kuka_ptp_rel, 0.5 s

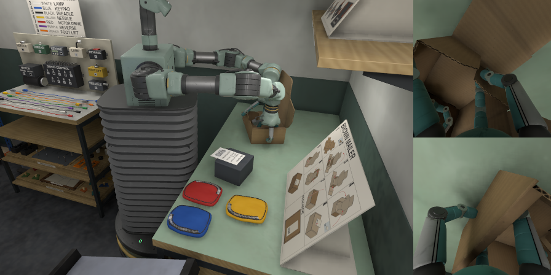R joints 96 16 -115 80 -102 79 127, 553 -67 20, 0 3 -100, -3 100 3, 6, tips 0 -17 133, 6 4 126, -7 4 127. L joints 85 23 -91 76 -124 107 94, 562 120 48, -7 -1 -100, 26 96 -3, 69, tips 0 5 145, 100 -53 126, -4 -8 146. Torso joints 309. Base. Camera 282 -1164 645, -1 87 -49, 100 2 1

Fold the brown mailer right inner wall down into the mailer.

R: PTP_REL {A1 0.15, A2 1.11, A3 0.13, A4 1.16, A5 -0.09, A6 -0.44, A7 0.02}
R: GRIP(0.0)
L: PTP_REL {A1 0.24, A2 -0.45, A3 -0.10, A4 0.43, A5 -0.24, A6 0.32, A7 0.74}
L: GRIP(67.1)
SET_base({forward -19.1, left -57.3, turn_left 0.63})
